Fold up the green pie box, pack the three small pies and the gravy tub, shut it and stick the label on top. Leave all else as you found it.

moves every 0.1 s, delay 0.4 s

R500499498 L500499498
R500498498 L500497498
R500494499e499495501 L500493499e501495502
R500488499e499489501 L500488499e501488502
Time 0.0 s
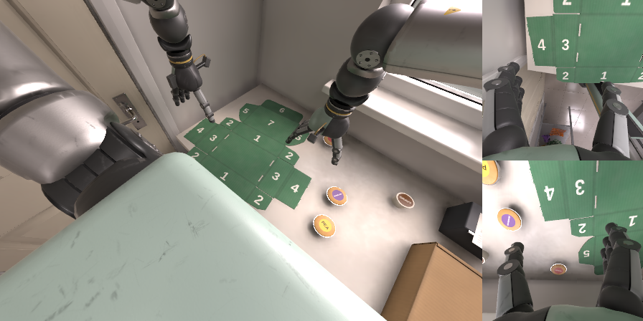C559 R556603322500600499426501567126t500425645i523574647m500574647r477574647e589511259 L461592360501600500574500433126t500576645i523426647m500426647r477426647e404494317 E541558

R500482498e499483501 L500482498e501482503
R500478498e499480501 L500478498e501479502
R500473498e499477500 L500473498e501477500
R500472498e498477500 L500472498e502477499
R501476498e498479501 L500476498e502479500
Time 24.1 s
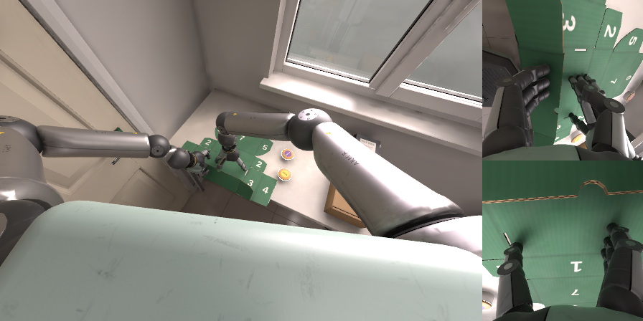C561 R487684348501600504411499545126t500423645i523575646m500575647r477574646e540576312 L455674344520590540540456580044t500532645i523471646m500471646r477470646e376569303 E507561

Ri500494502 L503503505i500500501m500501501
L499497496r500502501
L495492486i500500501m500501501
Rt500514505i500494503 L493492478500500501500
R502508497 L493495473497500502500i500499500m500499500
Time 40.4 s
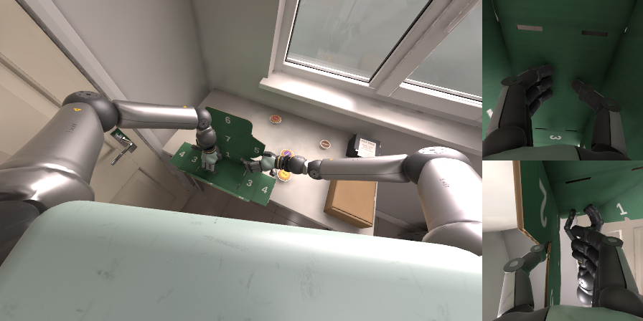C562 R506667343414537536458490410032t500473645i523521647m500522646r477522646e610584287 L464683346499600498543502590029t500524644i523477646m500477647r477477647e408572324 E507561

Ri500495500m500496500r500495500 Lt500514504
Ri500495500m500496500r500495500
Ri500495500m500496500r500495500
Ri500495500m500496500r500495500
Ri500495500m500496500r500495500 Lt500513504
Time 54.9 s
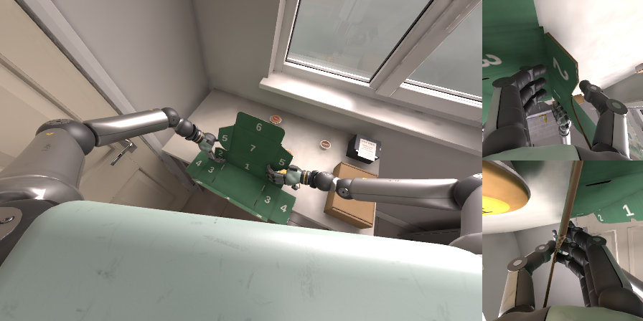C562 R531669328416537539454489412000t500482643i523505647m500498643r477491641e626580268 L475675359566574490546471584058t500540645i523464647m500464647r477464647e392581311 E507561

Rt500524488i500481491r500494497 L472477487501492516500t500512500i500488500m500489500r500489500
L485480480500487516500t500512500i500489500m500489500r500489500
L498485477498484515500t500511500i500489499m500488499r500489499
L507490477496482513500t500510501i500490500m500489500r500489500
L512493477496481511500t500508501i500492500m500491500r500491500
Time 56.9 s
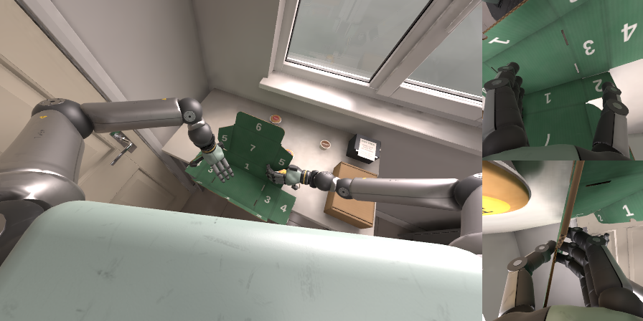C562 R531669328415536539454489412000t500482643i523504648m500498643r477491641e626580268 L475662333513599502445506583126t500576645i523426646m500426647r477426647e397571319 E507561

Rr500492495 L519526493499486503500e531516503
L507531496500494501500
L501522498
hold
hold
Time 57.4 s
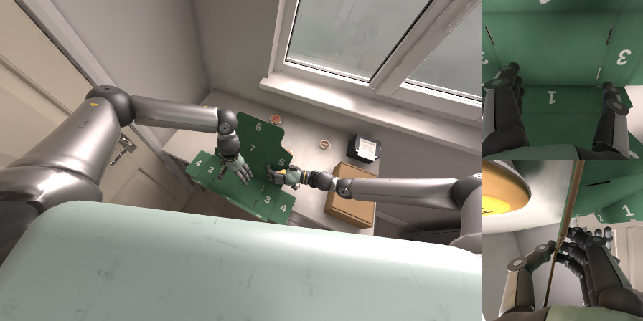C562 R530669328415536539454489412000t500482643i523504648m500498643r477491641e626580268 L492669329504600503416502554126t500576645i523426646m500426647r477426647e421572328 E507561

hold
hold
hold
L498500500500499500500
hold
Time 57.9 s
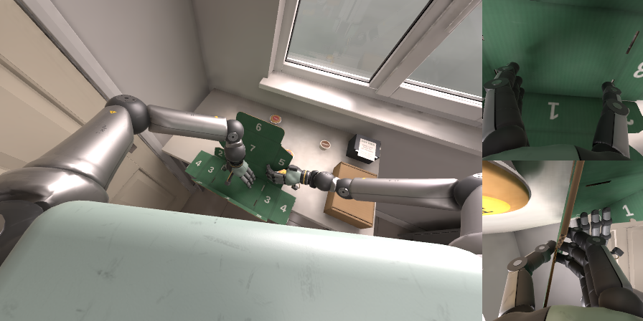C562 R530669328415536539454489412000t500482643i523504648m500498643r477491641e626580268 L494678328503600503413501549126t500576645i523426647m500426647r477426647e425577327 E507561

hold
L499499499
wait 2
L501504499500501500500
L501509499
L501512499499501499500
Rt500523489i500482491r500491494 L501511500
L501506500500501500500
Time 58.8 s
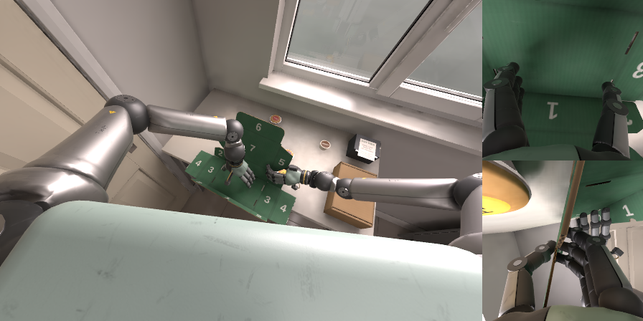C562 R530669328415536539454489412000t500482643i523505648m500498643r477491641e626580268 L494678328503600503413501548126t500576645i523426647m500426647r477426647e425577326 E507561

L500502499
hold
hold
hold
L499502499
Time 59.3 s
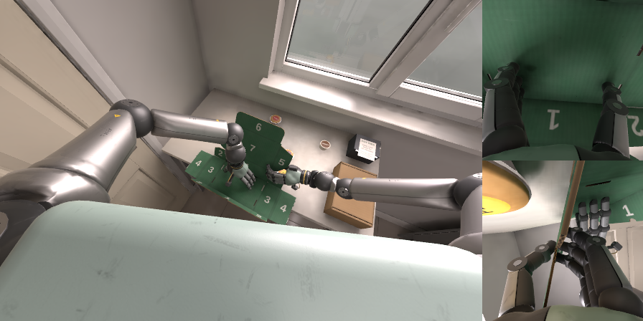C562 R530669328415536539454489412000t500482643i523505648m500498643r477491641e626580268 L495683328503600502413502550126t500576645i523426647m500426647r477426647e426580326 E507561

L499505499
L500507499
L499508499
Lt500498501
Lt500497501
hold
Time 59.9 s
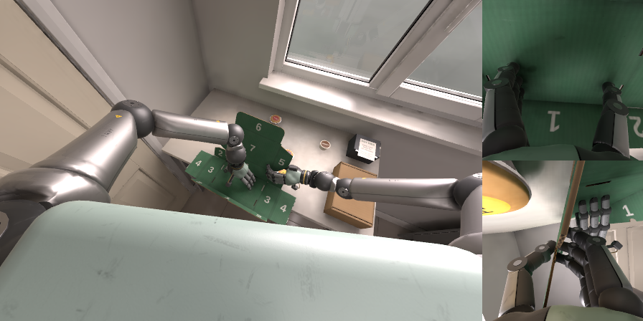C562 R530669328415536539454489412000t500482643i523505648m500498643r477491641e625580268 L495684328503600502414501550126t500577644i523426646m500426647r477426647e427581326 E507561

Lt500497502
Lt500496502i500501501
hold
R499500500500500500500 Lt500495502m500499500
hold
L499508499i500502500
hold
R499500500500500500500 Lt500495502
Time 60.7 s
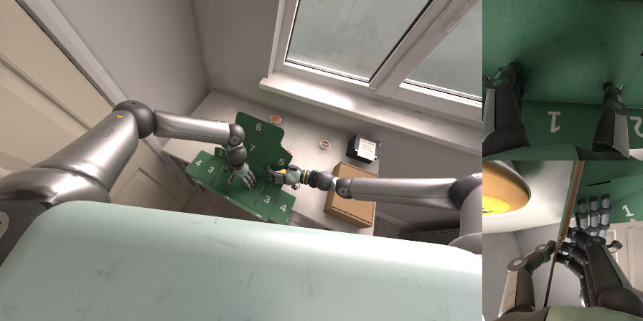C562 R530669328415536539454489412000t500482643i523504648m500498643r477491641e625580269 L495684329503600502414501550126t500577644i523425647m500426647r477426647e427581326 E507561

Lt500494503
Rm500490494r500490493
Lm500500499r500501499
Rt500522490i500483492m500491494r500491493 Lt500493503i500503501
Rt500511496i500492497m500496498r500495497
Rt500499500i500500501m500500501r500500501
Ri500501500m500501500r500501500 Li500503502r500500501
Lt500492503m500500501
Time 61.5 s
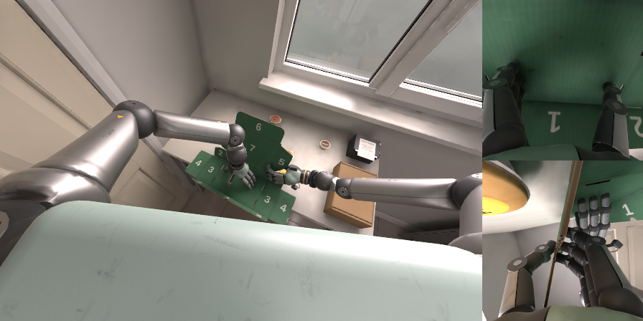C562 R530669328415536539454488412000t500482643i523504647m500498643r477491641e625581269 L495684329502600502414501550126t500577644i523425646m500426646r477426646e428581326 E507561

Rt500500499i500501499m500501499r500501499
Ri500501499m500502500r500502500 Lm500501501
Rt500495500i500506499m500507501r500507501 Lt500492503i500504502
Rt500492501i500509499m500514502r500516504
Rt500490502i500511500m500517503r500520505
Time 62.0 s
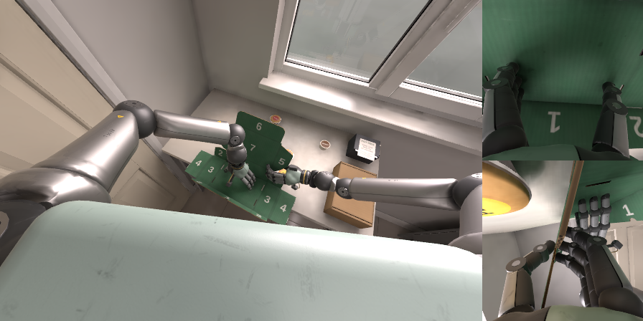C562 R530669328415536539454488412002t500479643i523506648m500499643r477492641e625581269 L495684329502600502414501550126t500577645i523425646m500425646r477426646e428581326 E507561

Rt500491501i500509500r500520504 Li500505502
Rt500493501m500508502r500514503 Lt500491504
Rm500504501
Rr500504501
Rt500499500 Lm500502501
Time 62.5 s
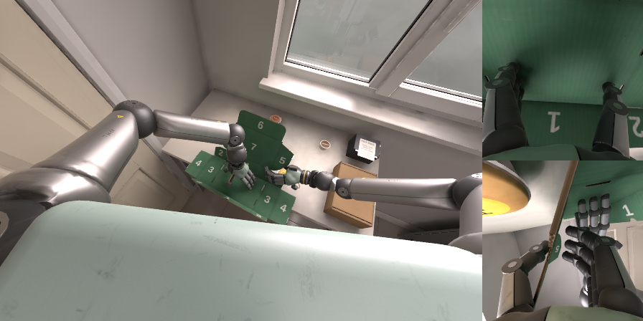C562 R530669328415536539454488412025t500470645i523515647m500513645r477508645e625581269 L495684329502600502414501550126t500577644i523425647m500425646r477426646e428581326 E507561

Rt500501500m500501500
Rt500502500 Lt500490504r500501501
R498499499500500499500t500503500 Lt500490503i500505501m500502500
R496499499500500498500t500503500
R493498499t500503500 L500508502500499498500
R492496500t500503500 L501508506i500506502r500501500
R491495500500500498500t500503500 L503508510500498499500t500489504
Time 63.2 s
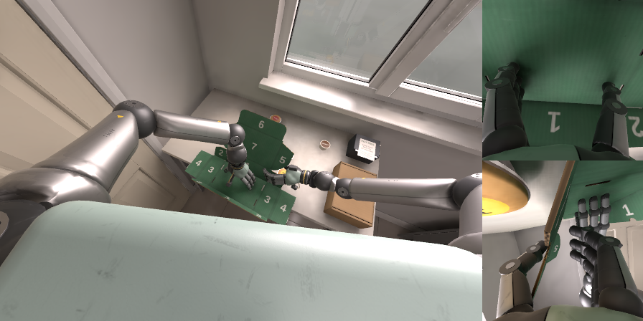C562 R530669328415536539455488412035t500466645i523519647m500519647r477519647e625581269 L495684329502600502414501550126t500576645i523425647m500426647r477426647e428581326 E507561

R491495500 L504508511499498499500
R492496501500499499500t500504500 L504508512500498498500
L505508512500498498500t500488505i500506503m500501501
Rt500505499 L504508509
Rt500505499 L502508505
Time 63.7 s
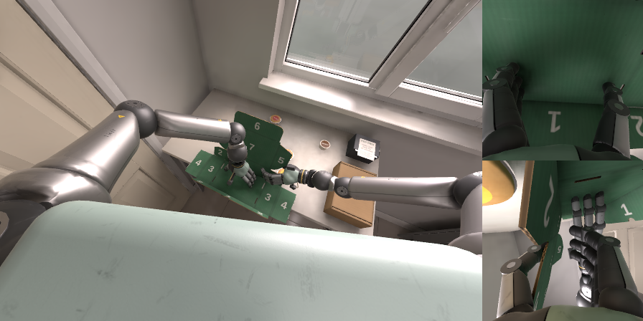C562 R528667328416538540454490412034t500468645i523519647m500519647r477519647e625580270 L496685331502600502412501548126t500577644i523426646m500426646r477426647e428581327 E507561

L501508503m500501501
Rt500505499 Lt500488505
Rt500506499
Lt500487505
hold
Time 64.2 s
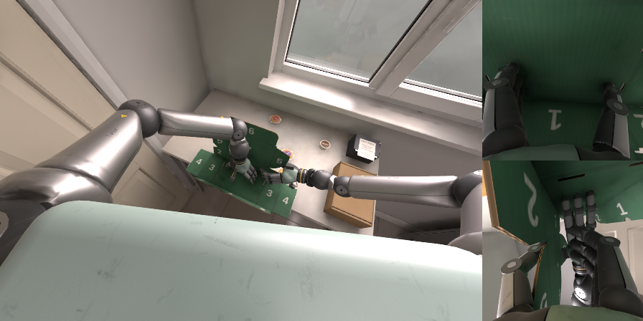C562 R527666329416538539454490412033t500468645i523519647m500519647r477519647e625579271 L497684335502600502411501546126t500577644i523426647m500426647r477426647e431581327 E507561

Lr500499500
hold
hold
hold
hold
Rt500506498 Lr500501499
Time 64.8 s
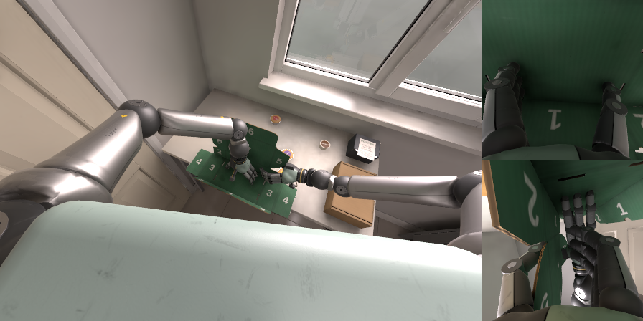C562 R527666329416538539454490412032t500469645i523519647m500519647r477519647e625579271 L497684335502600502411501546126t500576645i523426647m500426647r477426647e431581327 E507561

Lt500487504
Lm500501500
hold
Rt500504499
L501508502501500498500r500500501
Lt500486505
hold
Rt500503500 Lm500502501
Li500507502
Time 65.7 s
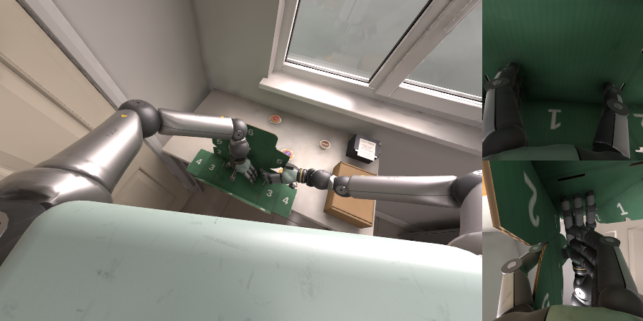C562 R527667329416538539454490412031t500471644i523519647m500519647r477519647e625580271 L497684335502600502411501546126t500576645i523426647m500426646r477426646e431581327 E507561

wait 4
Li500507503
hold
hold
Rt500503499
hold
Li500508503
Lt500486505m500503501
hold
Rt500503500
hold
hold
L501508502t500486506
hold
hold
hold
Lm500502501
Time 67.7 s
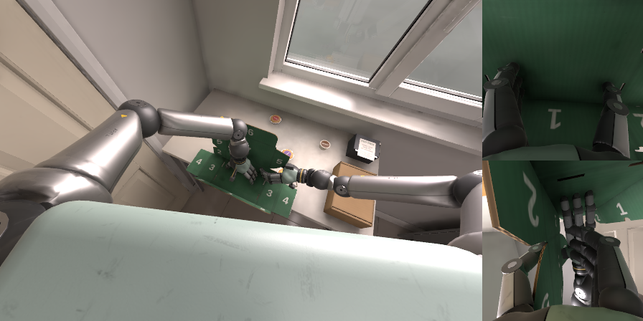C562 R527667329416538539454490412032t500470645i523519647m500519647r477519647e625579271 L497684335502600502411501546126t500576645i523426646m500426647r477426647e431581327 E507561

Rt500503499 Lt500487504
hold
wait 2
Rt500502500
Lt500487504
hold
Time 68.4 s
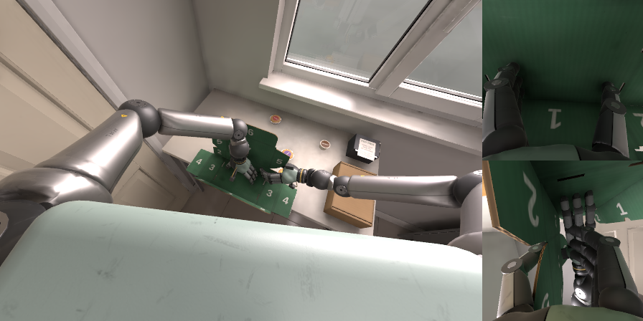C562 R527667329416538539454490412032t500470645i523519647m500519647r477519647e625579271 L497684335502600502411501546126t500575645i523426647m500426647r477426647e431581327 E507561

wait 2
Rt500501500i500497500m500498500r500498500
Ri500495500m500495500r500495500
R498500501i500495500
R498500502500498500500t500501500i500494500m500495500r500495500
Ri500494500m500495500r500495500 Li500508503m500502501
R497500501i500494500m500495500r500495500
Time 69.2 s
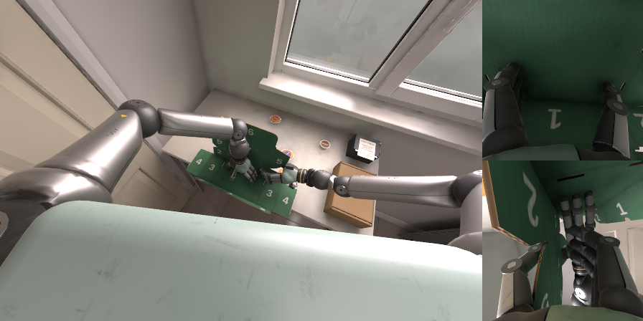C562 R527667329416538539454490412032t500469645i523518647m500518647r477518647e625579271 L497684335502600502411501546126t500576645i523426647m500426647r477426647e431581327 E507561

R497500502499499499500i500494500m500495500r500495500
Ri500494500m500495500r500495500
Rm500495500r500495500
Ri500499499m500499499r500499499
Rt500510498i500497498m500497498r500497498
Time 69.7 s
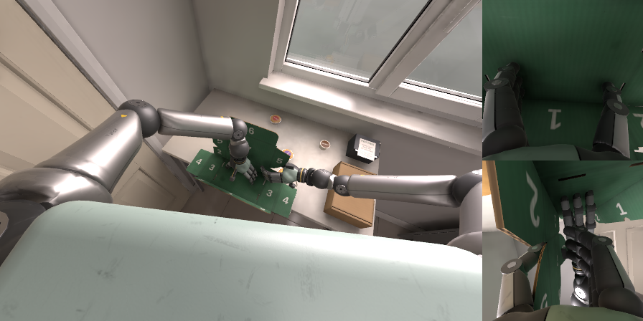C562 R527667329416538538455490411025t500468645i523510647m500511647r477511647e625580271 L497684335502600502411501546126t500576645i523426647m500426647r477426647e430581327 E507561

Rt500521494i500492496m500493496r500493496
Rt500531488i500487493m500487494r500487494
Rt500529487i500488493m500488494r500488494
R498500499t500524489i500489496m500489496r500489496 Lt500487505
Rr500490496
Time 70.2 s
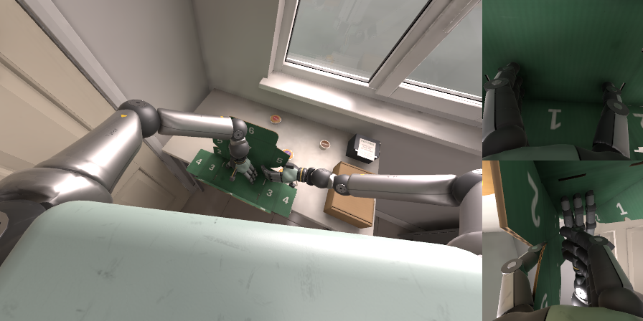C562 R527667329416538538455490411018t500470645i523504646m500506645r477506645e625579271 L497684335502600502411501546126t500576645i523426647m500426647r477426647e430581327 E507561

Ri500490496
R498502499499499499500t500523489i500490495m500491496r500490495
R498505499499499498500i500490495r500490495
R498508499
R498510498 Lm500502500
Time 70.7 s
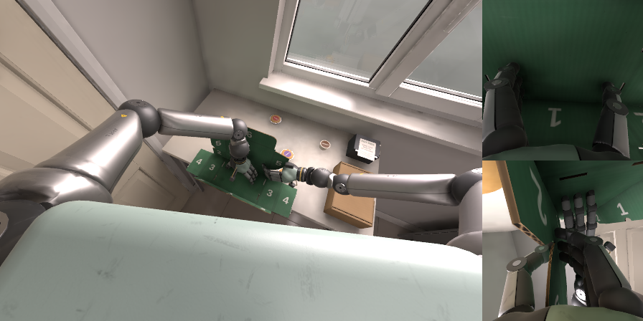C562 R526667330416538538456490411000t500482642i523496643m500497643r477498643e625579271 L497684335502600502411501546126t500576645i523426647m500426647r477426647e431581327 E507561

R498511498
R498512498 Li500508503
hold
hold
Lm500501501
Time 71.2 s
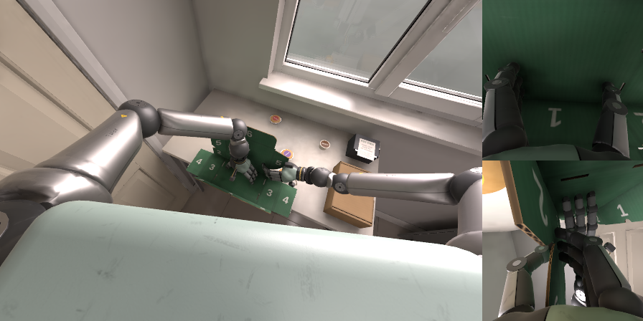C561 R526667330416539538456491411000t500482642i523496643m500497643r477497643e624580272 L497684336502600503411501546126t500576645i523426647m500426647r477426647e431581327 E507561

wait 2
L499495499t500493501i500506501m500505500r500504500
R498512497 L497482497501500498500t500492500i500508500m500508500r500507500
L494470495502500497500t500493499i500507499m500510500r500509500
L490462494502502497500t500493499i500507499m500510500r500510500
R497511495 L481464494502507497500t500493499i500509499m500510500r500510500
R497511495 L474470496501512496500t500493499i500510499m500510499r500511499
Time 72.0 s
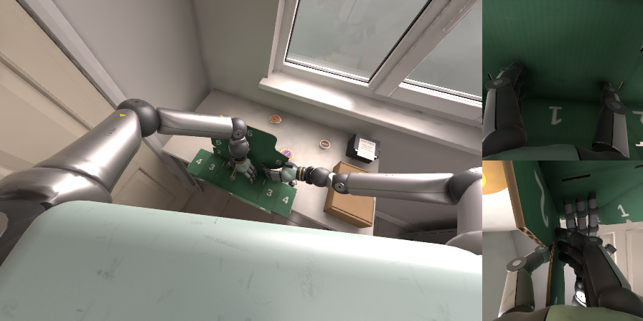C562 R526667331416538538456491411000t500482642i523496644m500497643r477497643e624580272 L497682335503600503411501546122t500570647i523431648m500430647r477429647e430580327 E507561

L469479498501515495500t500494499i500511499m500511499r500511499e457482491
L467486500501517495500t500494500i500511500m500511500r500511500e455484487
L467491501501518495500t500493499i500511500m500511500r500511500e456489483
L467492502500519494500t500492499i500511500m500511500r500511500e458490480
L469493505501519494500t500491500i500511500m500512500r500512500e461489479
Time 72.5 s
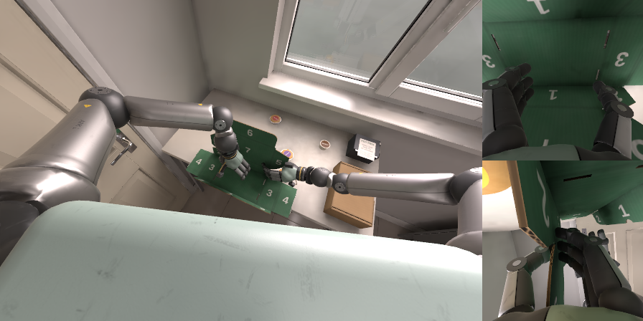C562 R526667330416539538456491411000t500482642i523497644m500497643r477497643e624580272 L488665332510599505418505557097t500560645i523445646m500446647r477445647e415571327 E507561

L471495507501518493500t500491500i500512500m500512500r500512500
L473497509501517492500t500490500i500512500m500512500r500512500
L475499512501517492500t500490500i500512500m500511500r500511500
L477500514502517491500t500490500i500505500m500505500r500505500
L479501516502517491500t500490500i500505500m500504500r500505500
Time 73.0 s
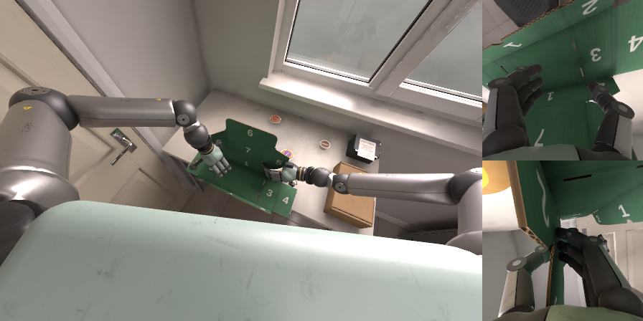C562 R527667330416539538456492411000t500482642i523497644m500497643r477497643e624580272 L472660334521598502442511581070t500550645i523461646m500462646r477461646e392564318 E507561

L480503517502517490500t500489500i500502500
L482504519502517490500t500495500i500500501m500501500r500501500
L483504520502517490500t500488498i500507499m500507499r500507499
L484504520502516490500t500499500i500501500m500501500r500501500
L485505521502516489500t500497500m500499500
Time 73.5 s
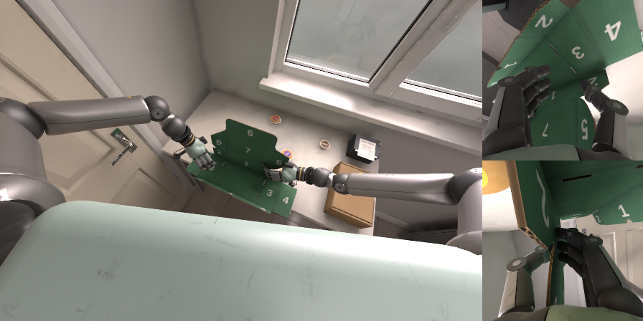C562 R527667330416539538456492411000t500482642i523497644m500497643r477497643e625580272 L460660341536593495473515595046t500537645i523473646m500473646r477473646e379562308 E507561

L485506521501516489500t500498501r500497501
L484506522501516490500
L485505521502516490500t500498500r500499500
L488506521502516490500
L493509521502516490500
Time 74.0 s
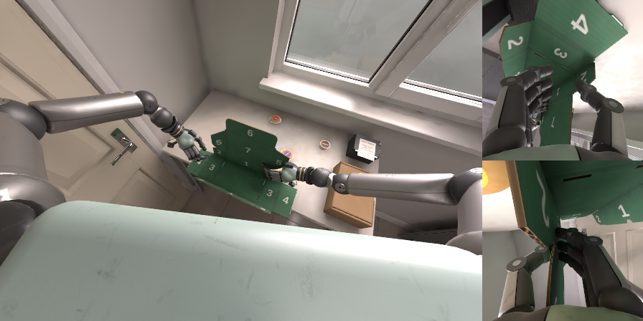C562 R527667330416539538456492411000t500482642i523497644m500497643r477497643e625580272 L452662352551585485506514599036t500529645i523476646m500476646r477476646e379563308 E507561

L507513520504513492500
L519517517505510494500
L524518508504507497500
L524516501503503499500
L521514494
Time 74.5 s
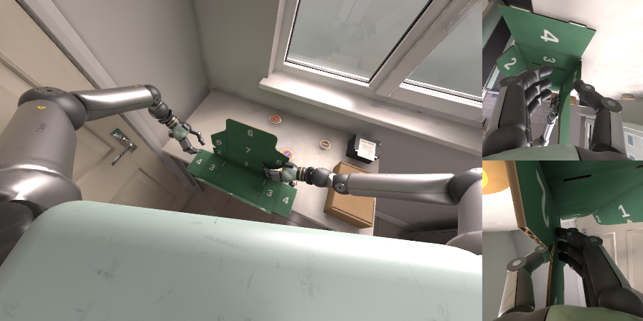C562 R527667330416539538456492411000t500482642i523497644m500497643r477497643e625580271 L447666364559575471537507593035t500527645i523475646m500474646r477475647e394565319 E507561

L518512491
L511507493500500500500
hold
hold
hold
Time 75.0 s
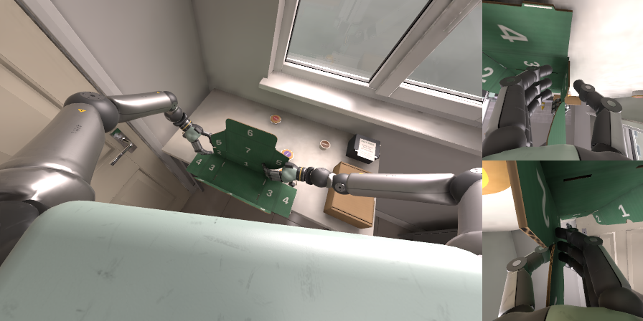C562 R526667330416539538456491411000t500482642i523497644m500497643r477497643e624580271 L459674365559574469545501589035t500527645i523475646m500474646r477475646e408572324 E507561

hold
hold
L499501500
hold
L499500499
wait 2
L495501489502500500500
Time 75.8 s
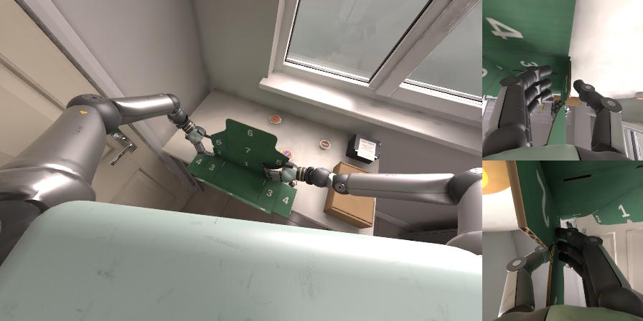C562 R527667330416539538456492411000t500482642i523497644m500497643r477497643e624580271 L461676364559574469545501589035t500527645i523475646m500474646r477475646e408574324 E507561

L492503478505500500500
L492503471509500499500
L496501471511500499500
L501501471512499500500
L506501474511499500500e471496477
L506500484507500500500
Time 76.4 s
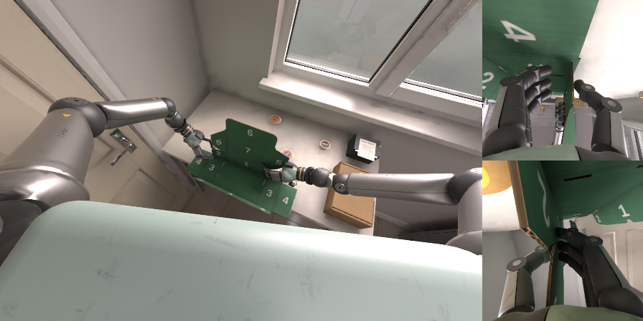C562 R526667330416539538456491411000t500482642i523497644m500497643r477497643e624580271 L459676358559576473545496589035t500527645i523475646m500474646r477475646e400573320 E507561

hold
hold
hold
L499500499
L500500497501500500500
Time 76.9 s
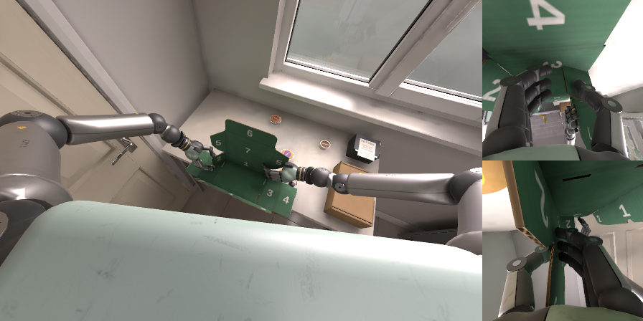C562 R527667330416539538456492411000t500482642i523496644m500497643r477497643e625580272 L461677347560579487544481587036t500528645i523475646m500474646r477475646e382571309 E507561

L506501491505498502500
L512501484509497504500t500499500
L516501482512497505500
L519501484512496505500
L521501488511496505500
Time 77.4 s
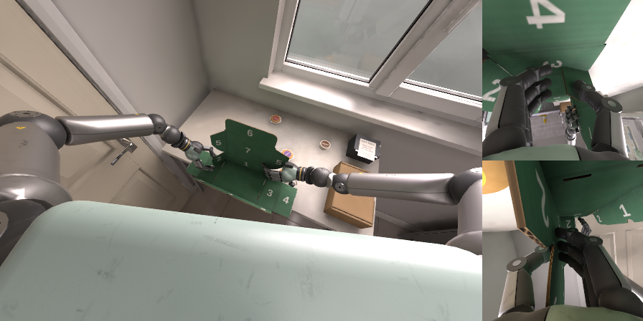C562 R527667330416539538456491411000t500482642i523497644m500497643r477497643e625580272 L461677346559580488544480587035t500527645i523475646m500474646r477475646e382571308 E507561

L523501493511497505500
L524501498511497505500
L524501502511496505500
L522500507508497503500
L519500509504499501500
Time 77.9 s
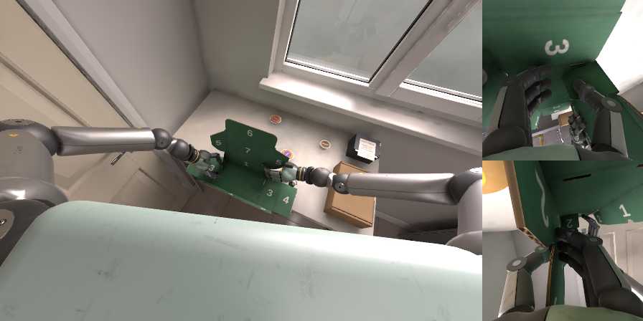C562 R527667330416539538456492411000t500482642i523496644m500497643r477497643e625580272 L470678339552585509541466585035t500527645i523475646m500474646r477475646e378573304 E507561

L511501507
Lt500501500
hold
hold
hold
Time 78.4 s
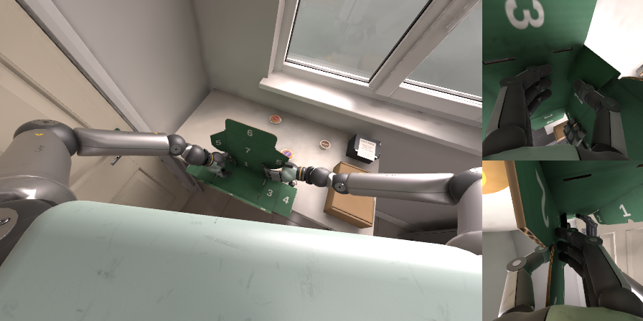C562 R526667330416539538456491411000t500482642i523497644m500497643r477497643e624580272 L482678342546586523539457581034t500526645i523475646m500474646r477475646e384578308 E507561

Lt500502500
L498497499499500501500t500504500i500498500m500498500r500498500
L489485492495500501500t500508500i500494500m500495500r500495500
L479471486490500501500t500512500i500491500m500492500r500492500e484475496
L473467484485497503500t500516500i500489500m500490500r500489500e485472497
L473469484481492505500t500515500m500492500e490473500
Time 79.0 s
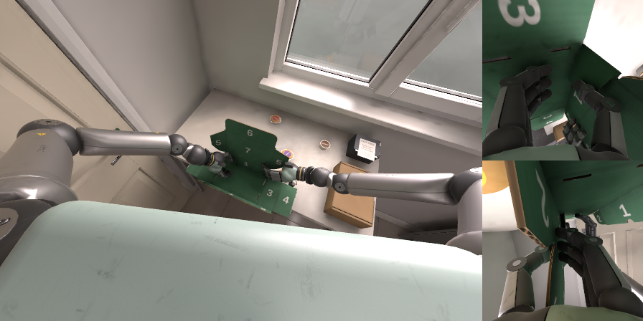C562 R526667330416539538456491411000t500482642i523497644m500497643r477497643e624580272 L482679342546586523540457581034t500526645i523475646m500474646r477475646e385578309 E507561

L478477487480487507500t500507500
L482485492480485508500t500499500
R498512496 L485490494480484509500
L485491496480483510500
L486491495480483509500t500498500
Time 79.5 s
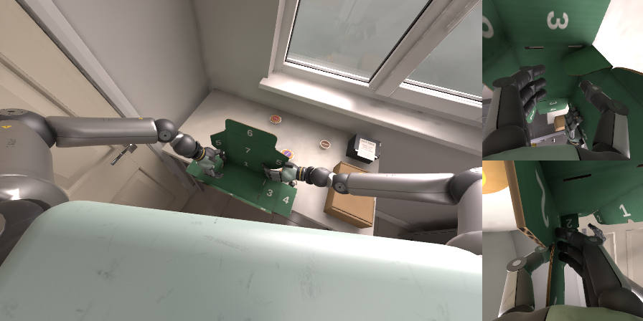C562 R527667330416539538456491411000t500482642i523496644m500497643r477497643e625580272 L472666335542591507536476590059t500541645i523464647m500465646r477464647e379567307 E507561

L485491495481483509500
L485491495481483509500
L485492495481483509500
L483494494481483507500
L481497493481482505500e501496501
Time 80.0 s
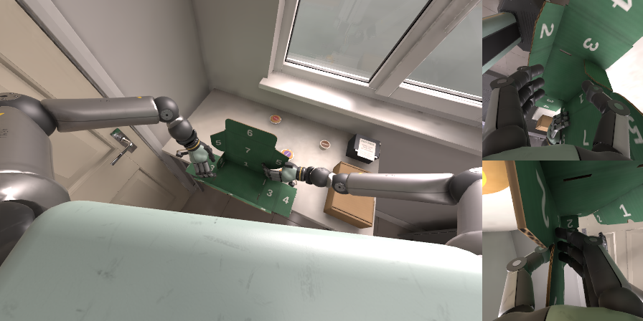C562 R526667330416538538456491411000t500482642i523497644m500497643r477497643e624580272 L464660331528595484507515599060t500541645i523462647m500463646r477462647e383563312 E507561

L477502492482481502500e495496497
L474507492483481499500e490502491
L471513490484480495500
L470518489485479492500
L473522487487480491500
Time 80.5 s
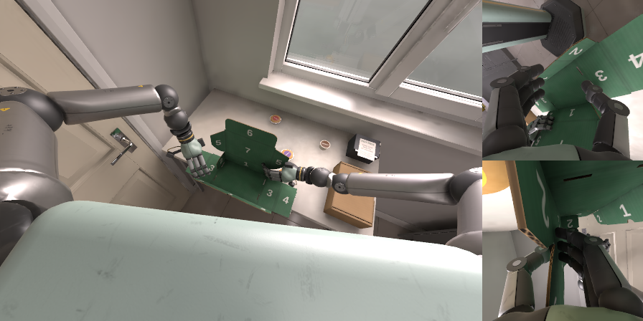C562 R526667330416538538456491411000t500482642i523497644m500497643r477497643e624580272 L455656327524588460472546584060t500540645i523462646m500463646r477462647e386561314 E507561

L480525486489482492500
L499525488493488494500
L515523492
L522516503
L522507515501500501500
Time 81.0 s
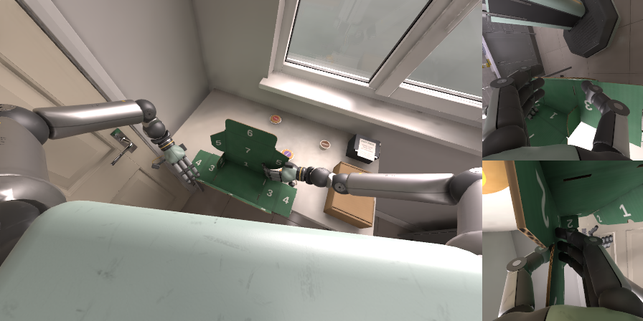C562 R527667330416539538456492411000t500482642i523497644m500497643r477497643e625580272 L441663322549571449452571552060t500540645i523462646m500463646r477462647e378566306 E507561

L521498521502500502500
L520492521502500502500
L523489516502500503500
L526488510502500503500t500499500
L528489503503500502500
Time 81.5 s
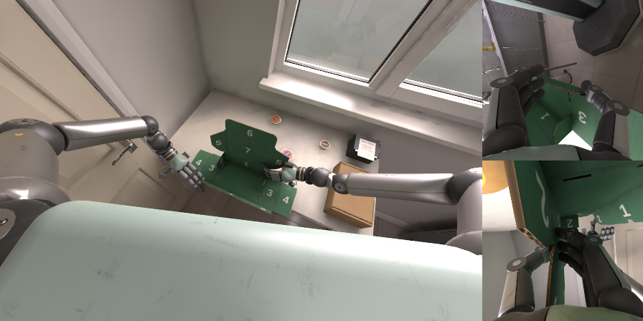C562 R526667330416538538456492411000t500482642i523497644m500497643r477497643e624580272 L447673322558565451450576542060t500540645i523462646m500463646r477462647e381574306 E507561

L528492496503500502500
L528494490502500502500
L527496486502500502500t500498500
L523499481502500502500
L520503477502500502500
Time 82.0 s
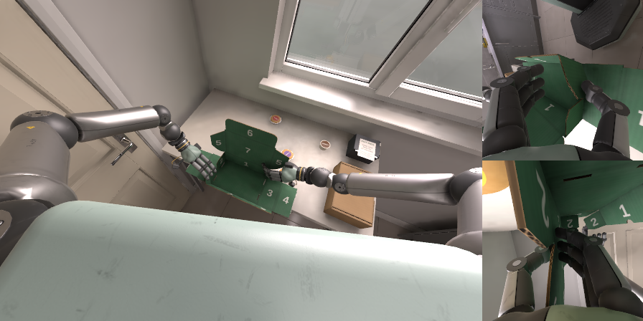C562 R526667330416539538456491411000t500482642i523497644m500497643r477497643e624580272 L460668328554570453447572545060t500541645i523462646m500463646r477462647e386574311 E507561

L514506474502500502500
L509508474502500502500t500498500
L504506483
L500502494t500498500
L499500499500500500500
